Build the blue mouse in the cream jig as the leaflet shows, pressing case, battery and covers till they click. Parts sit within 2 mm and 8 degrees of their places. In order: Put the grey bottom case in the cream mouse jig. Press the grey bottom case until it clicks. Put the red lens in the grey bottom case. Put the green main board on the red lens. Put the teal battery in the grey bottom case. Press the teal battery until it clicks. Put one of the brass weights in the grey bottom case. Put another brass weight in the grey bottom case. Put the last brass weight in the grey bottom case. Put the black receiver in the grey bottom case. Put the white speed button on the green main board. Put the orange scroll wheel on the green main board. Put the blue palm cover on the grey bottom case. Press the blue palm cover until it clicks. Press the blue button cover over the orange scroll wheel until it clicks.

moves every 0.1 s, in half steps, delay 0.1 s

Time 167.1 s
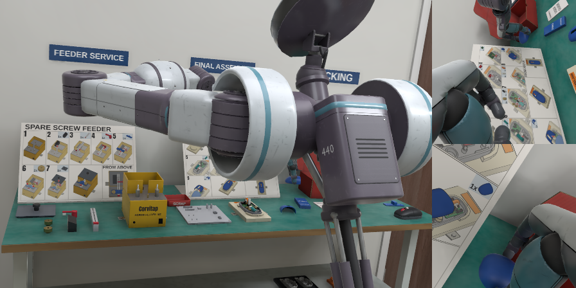C511 R594620718520598501499499600031t521522653i522593655m509554587e671535620 L499573663474591533424501435003t524458633i526425635m509446592e416531547

R465502444498460501500e531492481
R465504444498460501500
R465500444498460501500
R466502441498460501500
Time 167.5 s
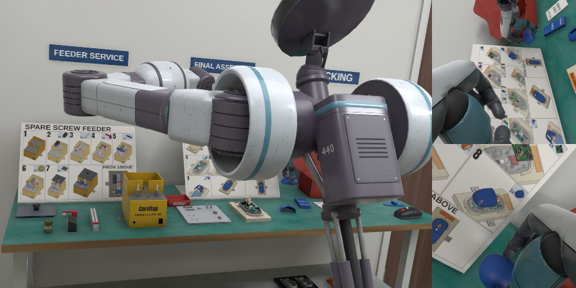C511 R587619707519598506472499596030t521522653i522593655m509554587e678534616 L499573663473591533424501435003t524458633i526425635m509446592e416531547

R464502442498460501500
R465502444498460501500
R465502444498460501500e518492487
R467502443499460503500
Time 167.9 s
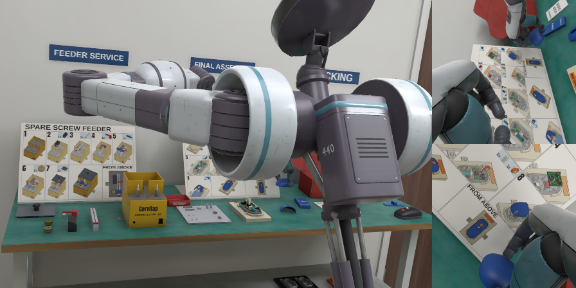C511 R580619695517598511446500584030t521522653i522593655m509554587e682534612 L499573663473591533424501435003t524458633i526425635m509446592e416531547

R467500443499460503500
R467502443498460501500
R465502444498460501500
R465502444498460501500
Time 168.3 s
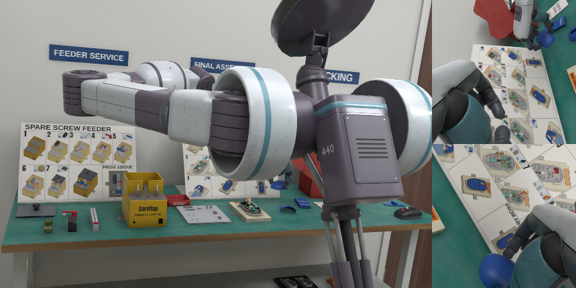C511 R573619684513598516425500566030t521522653i522593655m509554587e685533610 L499573663473591533424501435003t524458633i526425635m509446592e416531547

R466500445498460501500e505492496
R466500445498462501500e500488500
R466500445498462501500e498490501
R465504444498460501500e495492504
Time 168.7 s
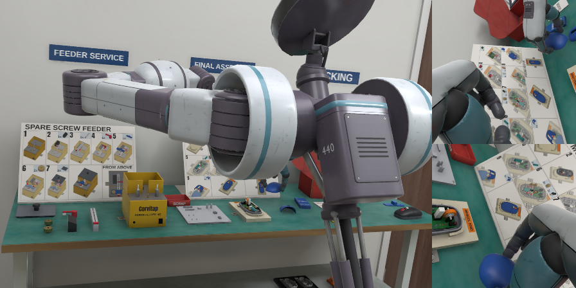C511 R566619672509598519410500543030t521522653i522593655m509554587e686532610 L499573663473591533424501435003t524458633i526425635m509446592e416531547

R465498448498460501500
R466504445498460501500
R467498447498460501500
R466500445498460501500
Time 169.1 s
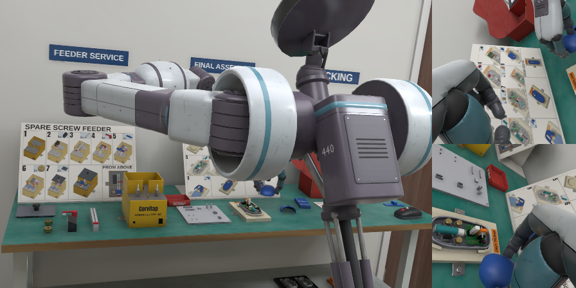C511 R559619661503598521401500516030t521522653i522593655m509554587e684531611 L499573663473591533424501435003t524458633i526425635m509446592e416531547

R466500445498460501500
R466502445498460501500
R467502447498460501500e479498516
R467504449498462501500e475502518 Le499494498
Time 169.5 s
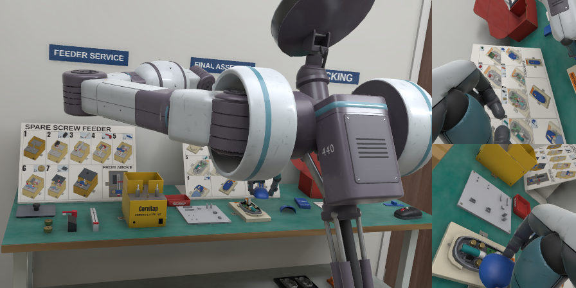C511 R552619650497598521401499487030t521522653i522593655m509554587e681531613 L499573663473591533424501435003t524458633i526425635m509446592e416531547

R469508453499466498500
R478524468499476498500
R490542483497488499500
R496532497
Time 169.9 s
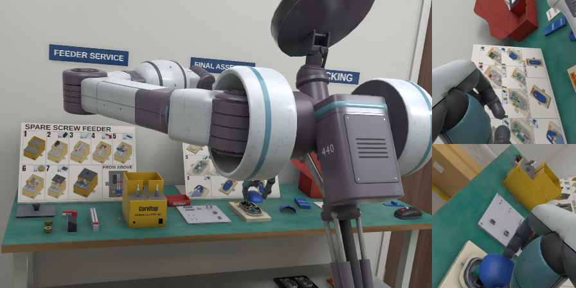C511 R547622642494598520405500468030t521522653i522593655m509554587e678532616 L499573663473591533424501435003t524458633i526425635m509446592e416530547

hold
hold
hold
hold
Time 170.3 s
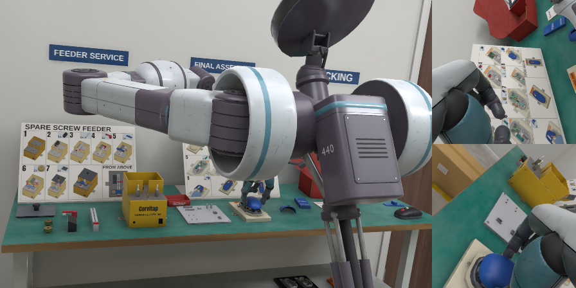C511 R546626641493598519406500466031t521522653i522593655m509554587e677534616 L499573663473591533424501435003t524458633i526425635m509446592e416530547

R501506502
R501510502499500503500
R501512502
R501512502499498503500
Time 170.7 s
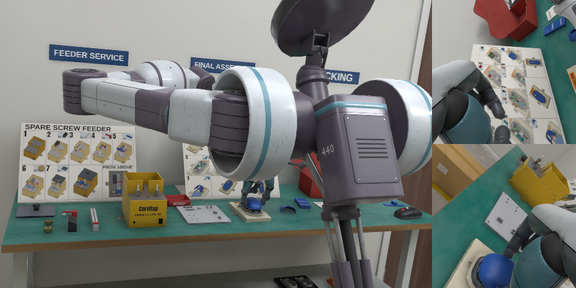C511 R546627641493598518406499467031t521522653i522593655m509554587e677535616 L499573663473591533424501435003t524458633i526425635m509446592e416530547

R500510500498498501500
R500510500
R500508500
R500508500
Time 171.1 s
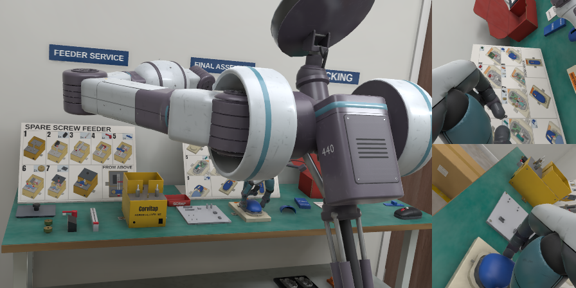C511 R546629642492598517406498466031t521522653i522593655m509554587e676537616 L499573663473591533424501435003t524458633i526425635m509446592e416530547

R500508500
R500500500
hold
hold
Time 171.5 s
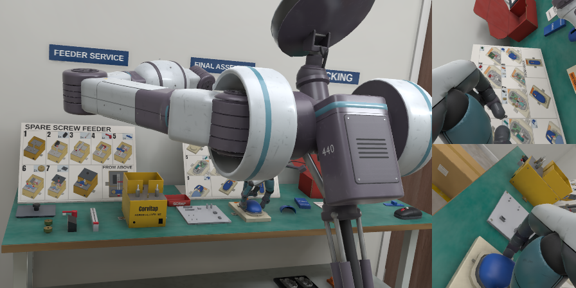C511 R546629641492598517406498466031t521522653i522593654m509554587e677537616 L499573663473591533424501435003t524458633i526425635m509446592e416530547

hold
hold
hold
R500504500
R500508500i501493499
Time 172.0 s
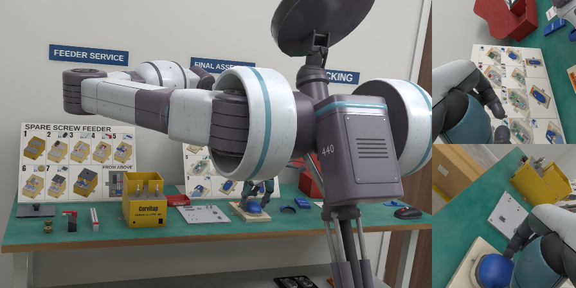C511 R546629641492598517406498466031t521522653i522593654m509554587e676537616 L499573663473591533424501435003t524458633i526425635m509446592e416530547

R500510500498502501500
R500512500m500500501
R501516502
R501518502500500500500t502508500
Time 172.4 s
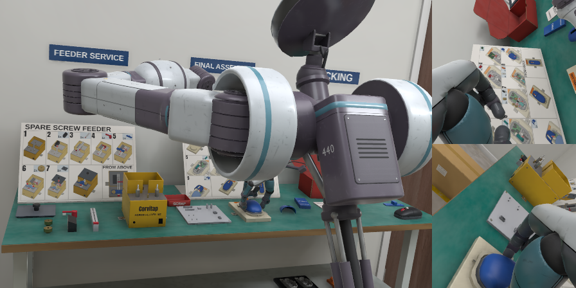C511 R546630641491598517406497467032t520521653i522593654m509554588e676538616 L499573663473591533424501435003t524458633i526425635m509446592e416530547

R501520502t502510499i501492499
R500520500
R500518500t502512498i501490499m500500499
R500520500t502513498i501489499m500500498
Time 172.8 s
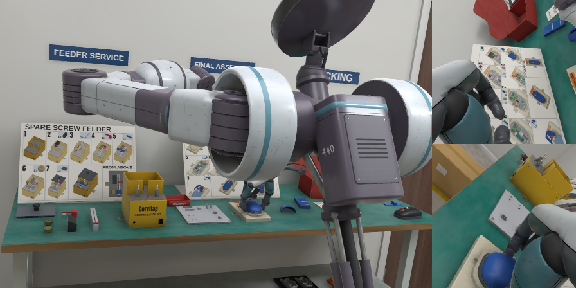C511 R546631641491598517406497467033t520521653i522593654m509554588e676538616 L499573663473591533424501435003t524458633i526425635m509446592e416530547

R501522502t502514499i501488499
R501522502t502515499i501487499
Rt503516498i502486498m500500499
Rt502517498i502484498
R501512502
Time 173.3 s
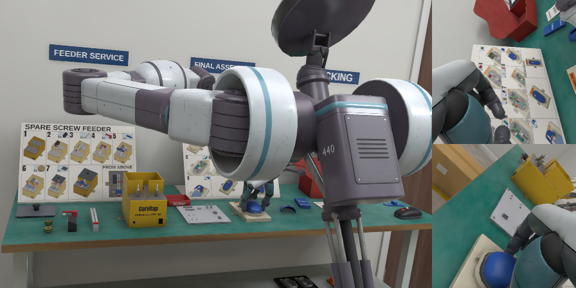C511 R546632641491598518406498467033t520521653i522593654m509554586e676539617 L499573662473591533424501435003t524458633i526425635m509446592e416530547

R501506502t502519497i502483497m500501498
R501506502498498501500t502520497i502482497
Rt502521497i502481497
Rt502522497i503480497m500500499
Ri503479496m500500499
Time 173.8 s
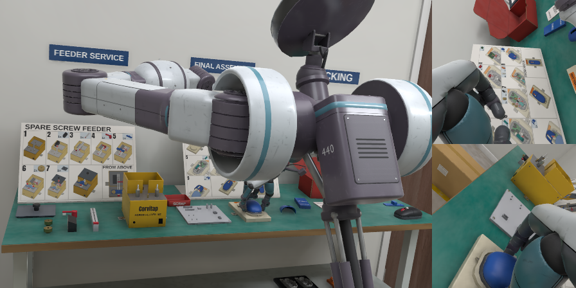C511 R546632641491598517406497466033t520521653i522593655m509555584e676539616 L499573663473591533424501435003t524458633i526425635m509446592e416530547

R500506500t502523496i503478495
R500500500t502524496i503477495m500500499
R500496500
R500494500t502526495i503475495m500500498
hold
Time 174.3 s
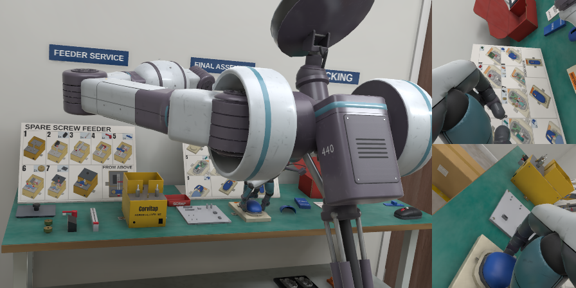C511 R546631641491598517406497466033t520521653i522593655m509555582e677539616 L499573663473591533424501435003t524458633i526425635m509446592e416530547

Rt503528494i504474494
Rt503529494i504473493m500500499
R499502503t502530494i504472493
R499506503t503531494i505471493m500501499
R500510500
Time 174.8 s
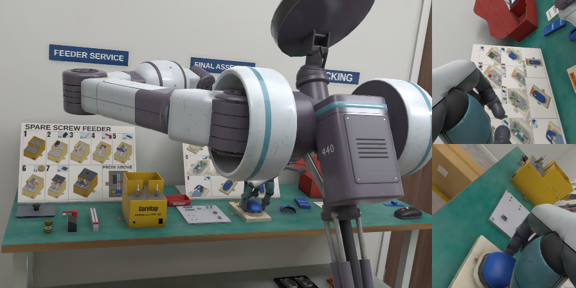C511 R546631642491598517406497466032t520521653i522592655m509555581e676539616 L499573663473591533424501435003t524458633i526425635m509446592e416530547

R500512500502502499500t502532493i504470493m500501498
R500514500e497494504
R500518500
R501522502
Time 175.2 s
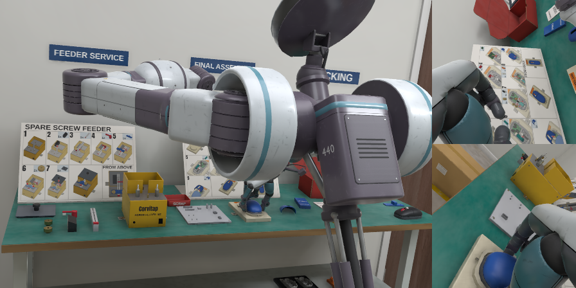C511 R546632641491598518406498467033t520521653i522592655m509556579e676538617 L499573662473591533424501435003t524458633i526425635m509446592e416531547

R501526502
R501530502
R501530502497500499500
hold
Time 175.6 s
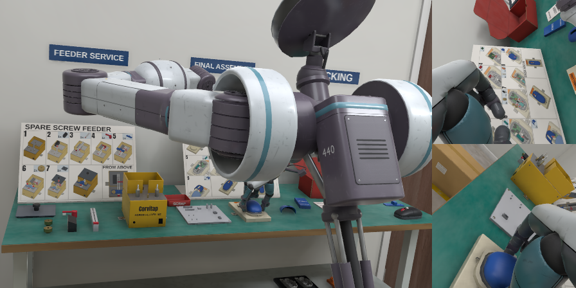C511 R546632641491598518406498467033t519521653i522592655m509556579e676538617 L499572662473590533424501435003t524458633i526425635m509446592e416531547

R501522502497498499500
R501516502
hold
hold
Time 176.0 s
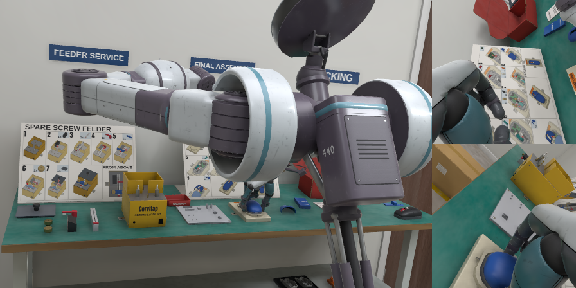C511 R546632641491598517406498467033t520521653i522592655m509556579e676539617 L499573662473591533424501435003t524458633i526425635m509446592e416531547

hold
R499504503
R499494503
R499492503
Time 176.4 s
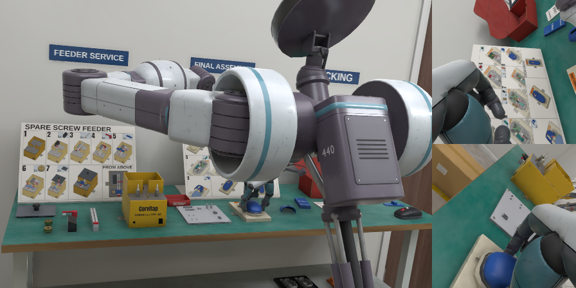C511 R546632641491598517406498467033t520521653i522592655m509556579e676539617 L499573663473591533424501435003t524458633i526425635m509446592e416531547

R500494500500498500500
hold
hold
R500504500
